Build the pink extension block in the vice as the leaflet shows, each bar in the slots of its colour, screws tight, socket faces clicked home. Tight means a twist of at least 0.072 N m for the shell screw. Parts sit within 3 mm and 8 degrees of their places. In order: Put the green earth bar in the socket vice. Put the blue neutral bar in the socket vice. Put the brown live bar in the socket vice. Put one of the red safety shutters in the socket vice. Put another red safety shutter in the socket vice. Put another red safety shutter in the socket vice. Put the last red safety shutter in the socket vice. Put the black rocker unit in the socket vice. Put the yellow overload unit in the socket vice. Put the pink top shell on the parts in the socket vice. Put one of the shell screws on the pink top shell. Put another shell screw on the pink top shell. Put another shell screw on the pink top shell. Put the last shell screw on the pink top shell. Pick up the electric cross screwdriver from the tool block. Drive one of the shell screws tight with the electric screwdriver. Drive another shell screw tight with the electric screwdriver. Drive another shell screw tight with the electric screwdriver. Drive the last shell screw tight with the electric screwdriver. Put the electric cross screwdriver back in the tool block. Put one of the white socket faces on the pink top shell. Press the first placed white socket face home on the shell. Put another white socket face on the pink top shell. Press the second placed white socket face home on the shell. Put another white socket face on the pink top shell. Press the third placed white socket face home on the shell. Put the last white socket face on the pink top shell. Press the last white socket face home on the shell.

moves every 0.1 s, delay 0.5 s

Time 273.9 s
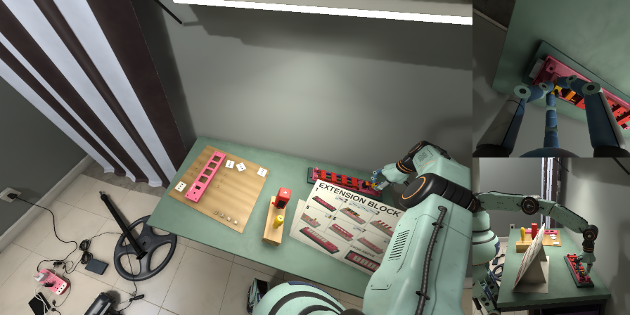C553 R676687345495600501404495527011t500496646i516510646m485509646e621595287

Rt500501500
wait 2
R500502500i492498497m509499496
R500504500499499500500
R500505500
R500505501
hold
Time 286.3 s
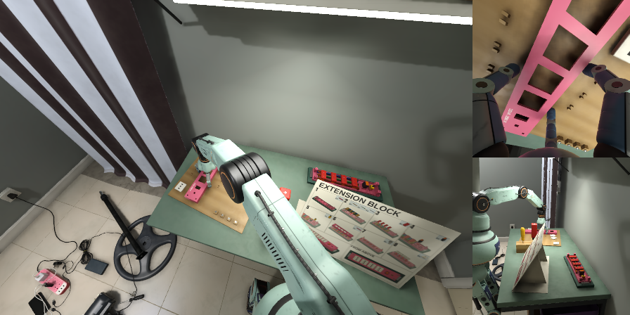C553 R468696365500600500592500460108t500438647i554531647m447531647e509592301

Rt500498500i496498500m504498500
Rt500498500m504498500
Ri496498500m499500500
Ri496498500
Ri496498500m498501500
Ri496497500
hold
Ri496497500
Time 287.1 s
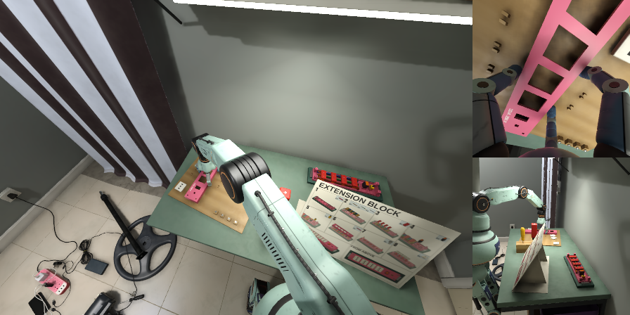C553 R468696365500600500592500460096t500440646i547528647m454527647e508592301

hold
Ri496497500
hold
Ri496497499
hold
Ri496497498
Ri496497497
Ri496496497
Rt500507500i497496500m502498500
Rt500513500i493494500m508495499
Rt500517500i488491499m514492499
Rt500516500i485488497m514492499
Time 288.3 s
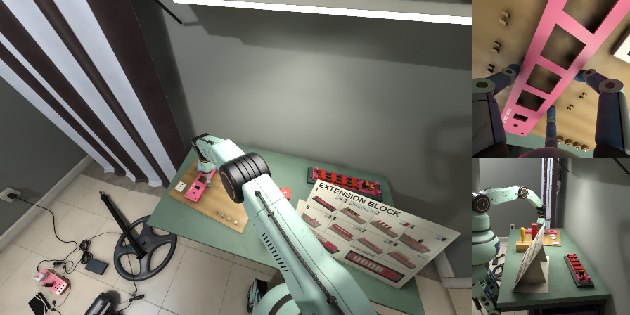C553 R468696365500600500592500460092t500438646i539524646m453527647e509592301

Rm510493499
Ri489486497m505493499
Rm503494500
hold
Ri491485497
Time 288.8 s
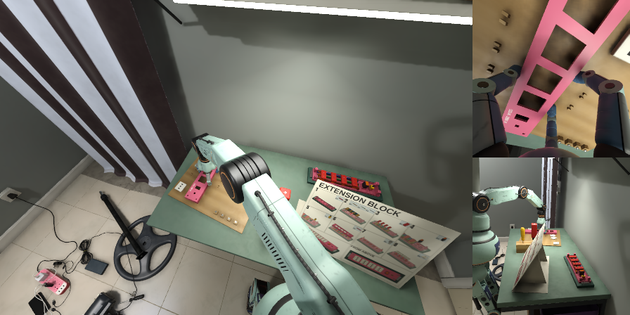C553 R468696365500600500592500460083t500442646i535524645m459525646e509592301

R500499500i492484497m502493499
R500492500
R501483500
R506471501500497500500
R515463501500492500500i493484497
R533468503500483500500i493483497m501494500
R549481505499474500500
R559490507499469500500
R563493508500466500500
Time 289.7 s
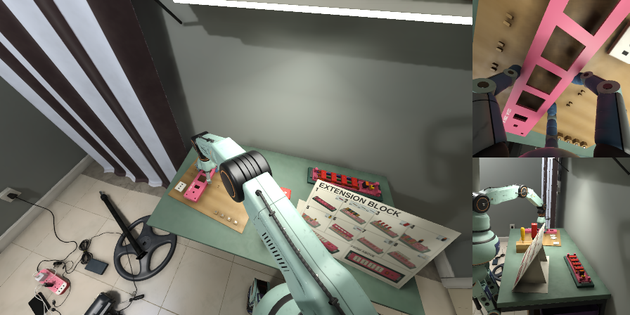C553 R468693365500600500592500460080t500441646i533523645m462524647e509588300

R564495507500465499500
R564495506499465499500m500494499
R563495506499466500500
R563496506500468500500
R563496505500470500500
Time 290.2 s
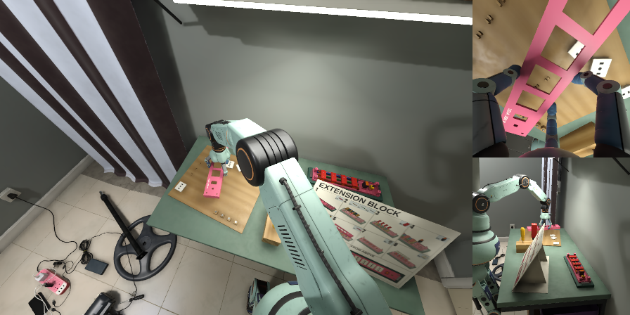C553 R487680367499600499600501496080t500441646i534523646m462524647e520570301

R563496503500472499500i493484497m499494500
R563496502500475499500
R564496501499477500500
R564497499499480500500
R564497498500483499500
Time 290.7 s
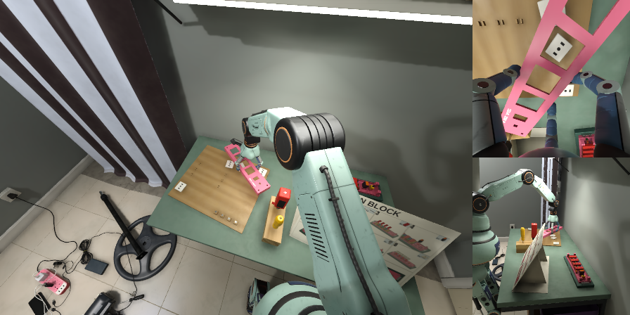C553 R522677371499600499583502556080t500441646i534523646m462523647e539562304

R564498496500486499500t501516499m499493499
R563498495500488500500
R562499493500491500500
R562499492500494499500
R563499491
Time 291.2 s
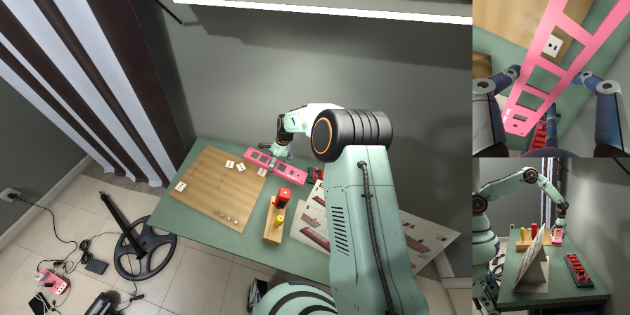C553 R556675372499600498549502587081t500440646i533523646m461523647e557559304

R563499490499499499500
R563500489
R563500489t501517500i494485497m498494500
R560499490
R558500489
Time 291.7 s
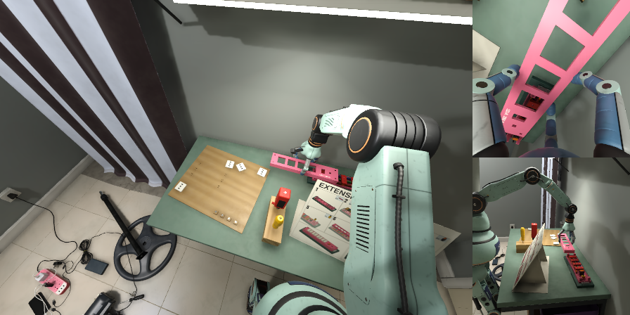C553 R591675369499600498530502595081t500440646i533522646m461522646e575560302

R551500491
R542501493
R528507495
R516514497
R507515499
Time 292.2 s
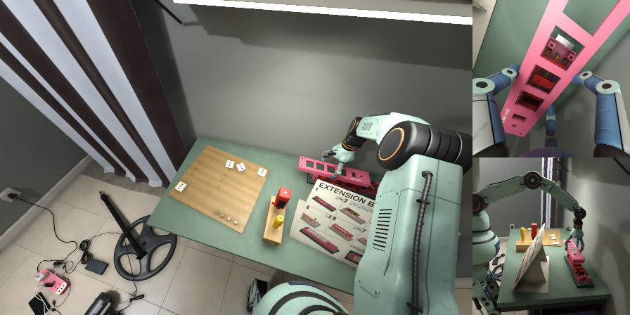C553 R625674363499600497529503596081t500440646i533522646m460522647e593565298

R502511500
R500505500
hold
hold
R500500500
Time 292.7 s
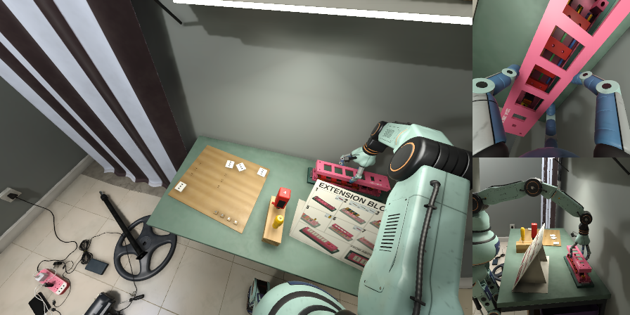C553 R644678360499600497529503596081t500440646i533522646m460522647e603574296

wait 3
R500504501
R500509501501499500500
R500513501
R500513501
R500511501
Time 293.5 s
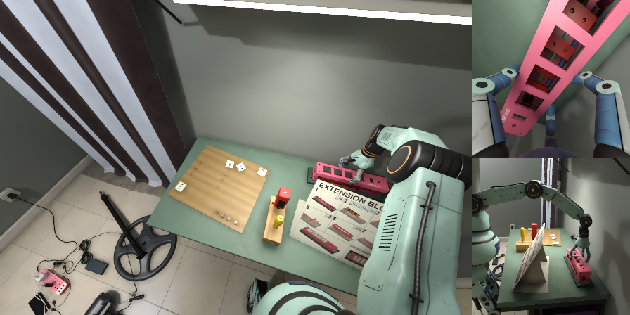C553 R645681360500600498530503595081t500440646i533522646m460522647e604576297

R500509500
R500508500
R500507500
R500505500
R500504500
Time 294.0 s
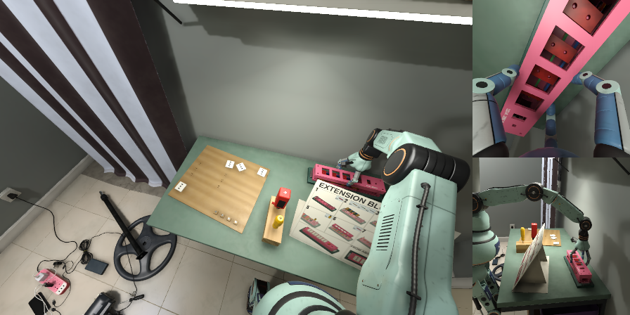C553 R645686360499600498529502596081t500440646i533522646m460522647e604580297

hold
hold
hold
hold
hold
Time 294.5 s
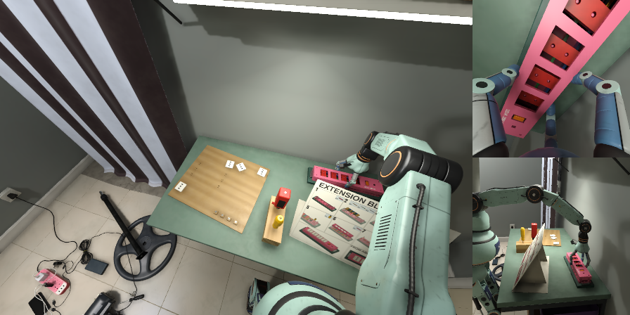C553 R645689360500600498529502596081t500440646i533522646m460522647e605583298

hold
hold
R500500500
R500497500501500501500
R501494500
R501492499501500501500
R500495499500500501500
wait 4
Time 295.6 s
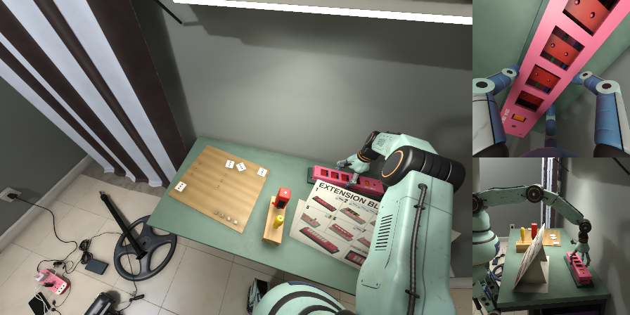C553 R645688360499600499529501596081t500440646i532522646m460522647e605582298

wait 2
R500501500
R500503500
R500505500
R500505501
R500504501
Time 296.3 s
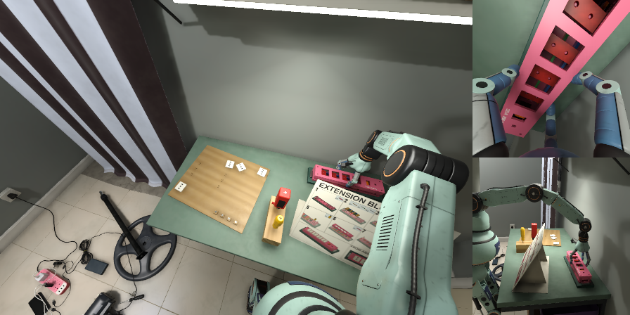C553 R645687360498600499529501596081t500440646i532522646m460522647e605581297

R500504500
hold
hold
hold
hold
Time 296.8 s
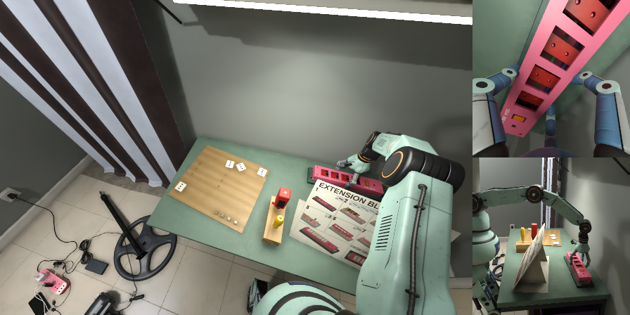C553 R645689360498600499529501596081t500440646i532522646m460522647e605583298

hold
R500500500
hold
R500500500500499500500
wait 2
R500500499
R500500499500499500500
hold
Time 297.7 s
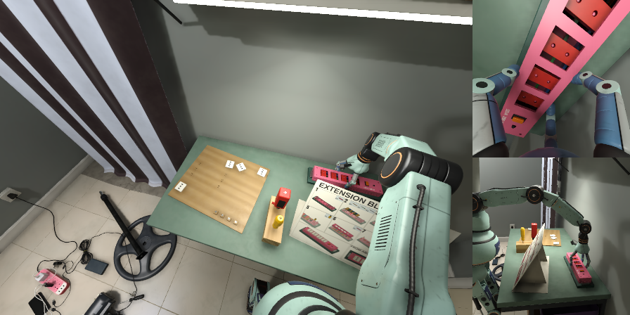C553 R645690360498600499528501596081t500440646i532522646m460522647e605584298

hold
hold
hold
hold
hold
hold
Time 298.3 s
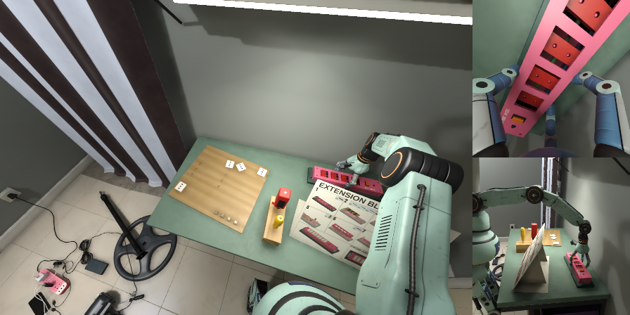C553 R645690360498600499527501596081t500440646i532522646m460522647e605583298

hold
R499500500500501500500
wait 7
Rt501509501i496494499m500497500
Rt500501500i499500500m500500501
Rt500498500i502501501m498501500
Rt500496500i504501501m496502500
Rt500491500i517507501m486508499
Rt500490500i524510500m485509499
Rt500497500i520508499m489507499
Rt500505500i509503499
Rt500508500m499501500
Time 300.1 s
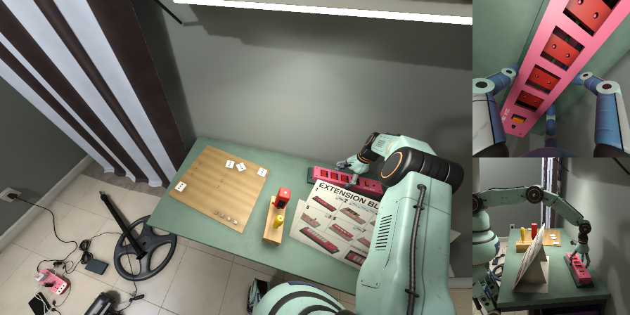C553 R645690360498600499528501596083t500438646i533524646m459523647e605583298

hold
hold
Rm501500500
hold
hold
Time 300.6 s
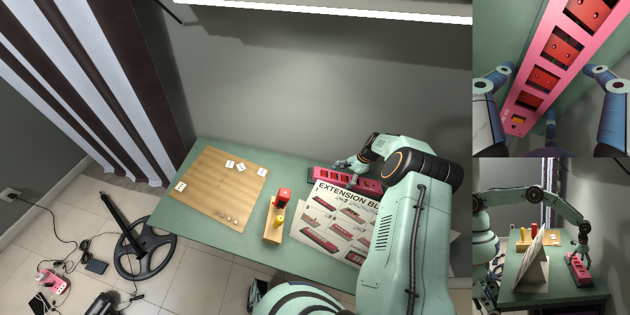C553 R645690360498600499528501596115t500431646i555533646m445531646e605583298

R500494500
R500488500
R500482500
R500479499
R500483499
R500488500
R500495500
hold
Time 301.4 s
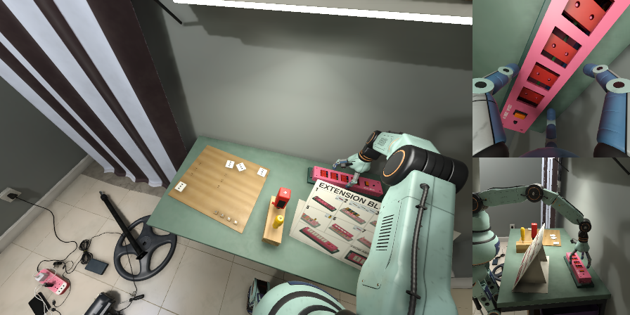C553 R645687360498600499528501596111t500437646i555532646m445531646e605581297

hold
hold
B500496500
B500488500
B500480501
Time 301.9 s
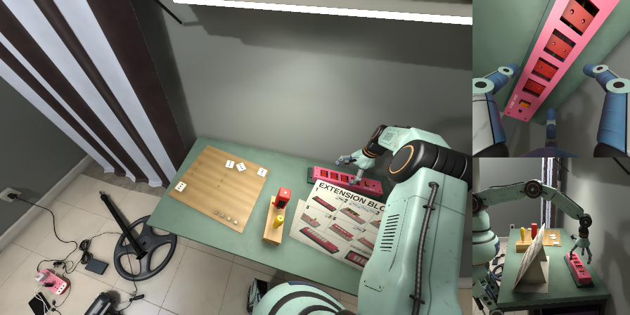C553 R645680360498600499528501596111t500437646i555532646m445532646e604576296

B500474501
B499470501
B499469501
B500471502
B500474502
B500480501
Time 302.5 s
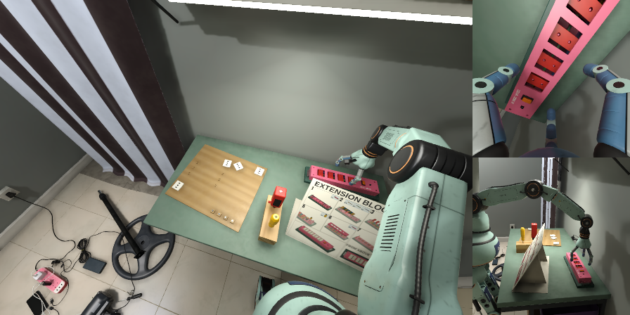C553 R645680360498600499528501596111t500437646i555532646m445532646e603576297

B500489500
hold
hold
hold
hold
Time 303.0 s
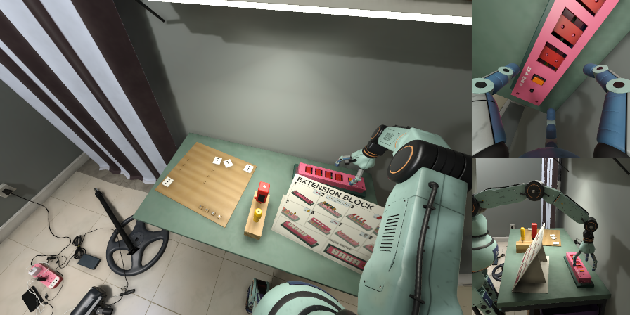C553 R645680360498600499528501596111t500437646i555532646m445532646e603576297

hold
hold
hold
R492500500500499500500
R482500501500497500500
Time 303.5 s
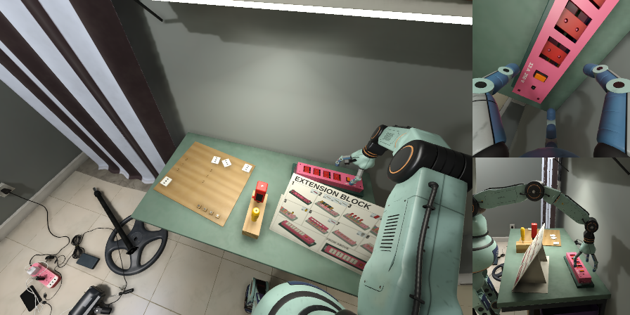C553 R645680360498600499528501596111t500437646i555532646m445532646e604576296

R467500502500494500500
R453500503500492500500
R443500503500491500500
R438500503500490500500
R436500504500489500500
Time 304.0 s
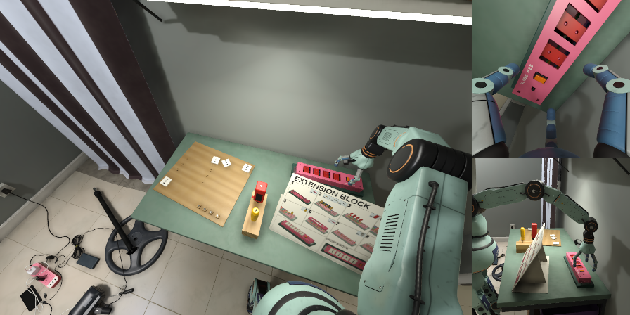C553 R642680360498600499527501596111t500437646i555532646m445532646e603575296

R436500504500489500500
R437500503500489501500
R436500503500489501500
R436499504500490500500
R435500503500490500500
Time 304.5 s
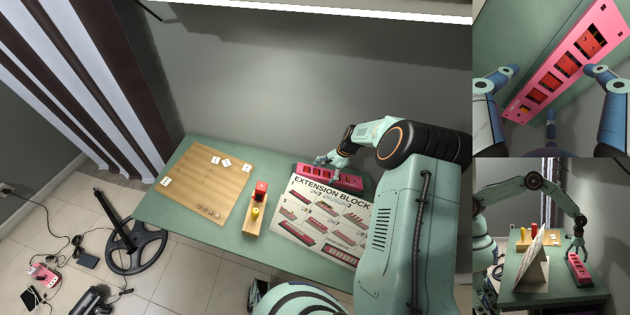C553 R614680361499600499510501599111t500437646i555532646m445532646e590564299

R436500503500489501500
R437500502500489501500
R436500500500489501500
R435500497500488500500
R437501493500488500500
